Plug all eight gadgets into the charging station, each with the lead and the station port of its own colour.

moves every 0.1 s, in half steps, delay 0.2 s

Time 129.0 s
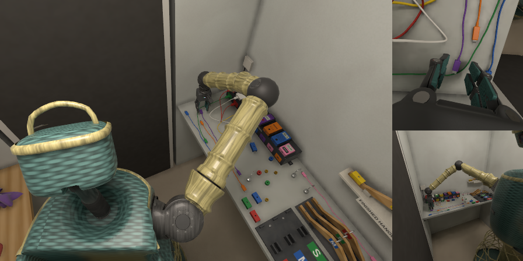C554 R526781497500600500403500475046e571656408

R500538494
R500536500500502500500
R500530500
R500522497
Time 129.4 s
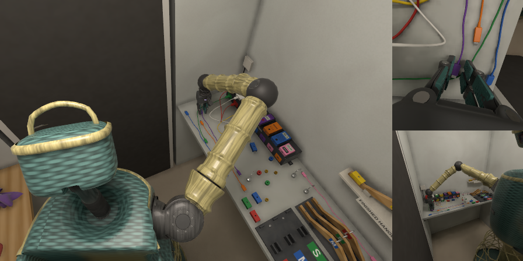C554 R526786496500600500403500475023e570658410

Re504510501
R500508500
hold
hold
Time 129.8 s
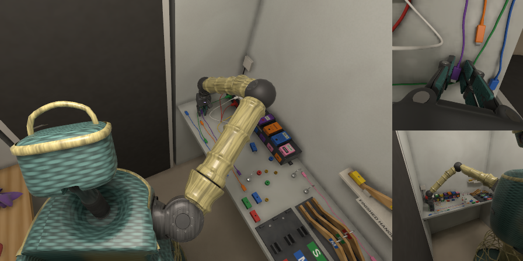C554 R526790496500600500403500476023e570660411

R500508500498500499477
hold
hold
R503508500
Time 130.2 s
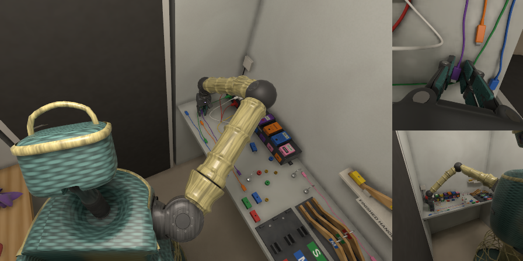C554 R526790496500600500403500475019e570661411

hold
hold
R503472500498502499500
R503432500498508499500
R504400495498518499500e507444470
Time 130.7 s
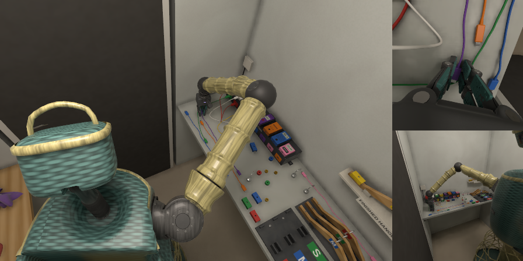C554 R526790496500600500403500475016e570661411

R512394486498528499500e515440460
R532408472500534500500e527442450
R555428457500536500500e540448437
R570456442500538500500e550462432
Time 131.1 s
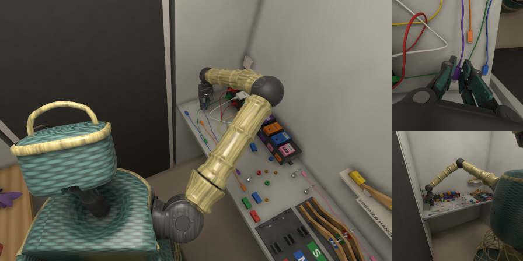C554 R528770495500600500400500491016e572650404

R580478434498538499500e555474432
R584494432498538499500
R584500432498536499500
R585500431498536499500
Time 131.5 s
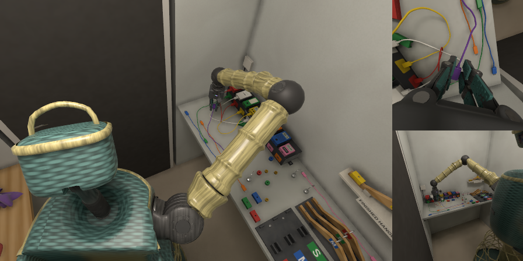C554 R544762482500600500402500519017e583641390

R585498431500536500500e552492426
R585498431500538500500e552496423
R584500429498538499500e545496425
R584500432498536499500e541496427
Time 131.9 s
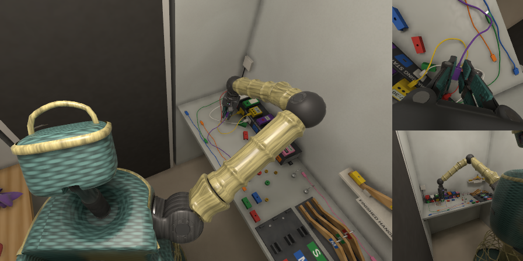C554 R562762468500600501411500545016e594638374

R584500432498536499500e538498427
R585504431498538499500e534500429
R584510435498536499500e530502434
R582526441498536499500e524506447
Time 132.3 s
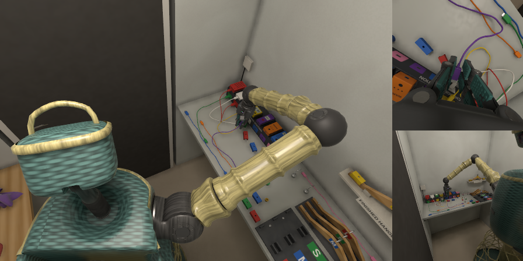C554 R580762453500600500426500568016e604637357

R574544450498536499500e518512466
R553564469498530499500e513520498
R531574492498522499500e508528525
R520570504500512497500e504532535
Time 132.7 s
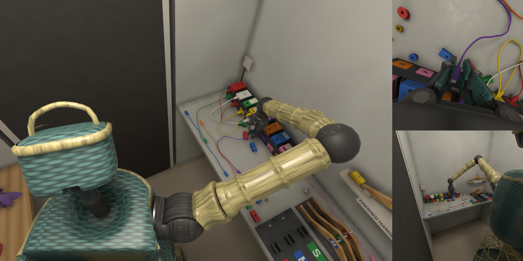C554 R597769441500600500447500585016e610640345

R516552509501504498500
R515528507
R513512506
R510502506
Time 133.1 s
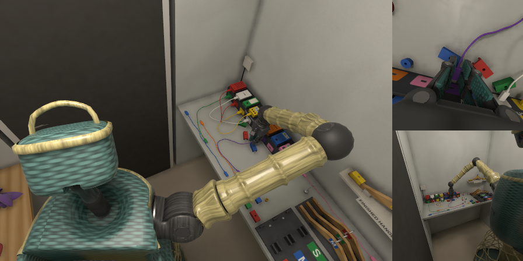C554 R602783442500600499454501589016e612646351

R506500505
hold
R500498500
hold
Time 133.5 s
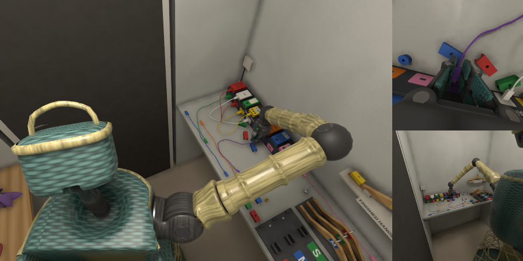C554 R604784443500600500453500589016e612648352

hold
R505500507
R511502512499502502500
R512502510
R510500506
R509498505
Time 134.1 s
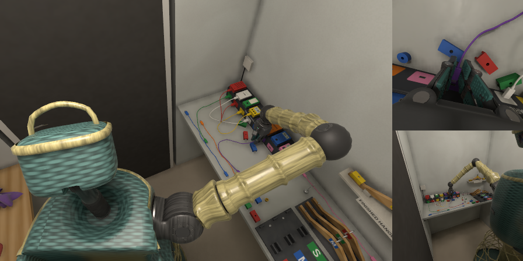C554 R605784444500600499454501589016e612649353

R507498504
R509498505
R512498508501500498500e504506498
R516498509e504508498
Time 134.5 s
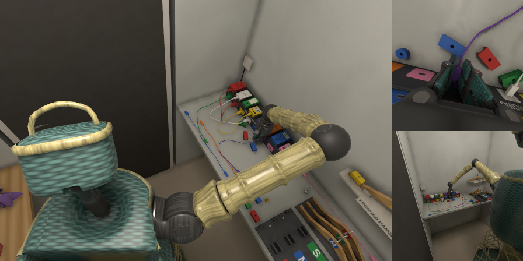C554 R608784446499600499454500589016e613650353

R518498510e502506501
R518498510e500504503
R521498512
R522498514
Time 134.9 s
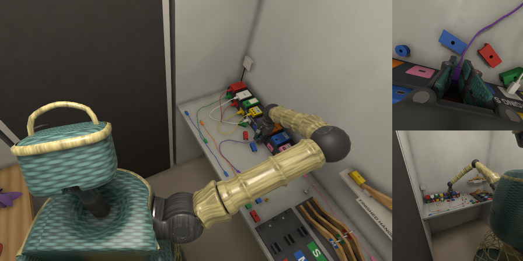C554 R609784446498600499454500589016e614652353

R519500511
R506500505
R496500499
R493498496
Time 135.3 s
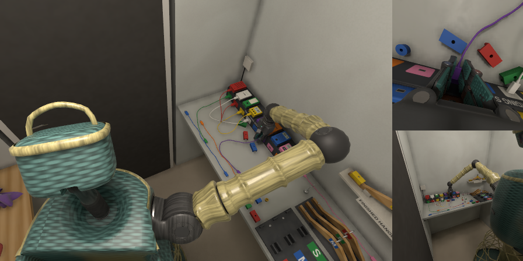C554 R610784447497600498454500589016e614653353

hold
hold
R496498499500500500516
R496494499
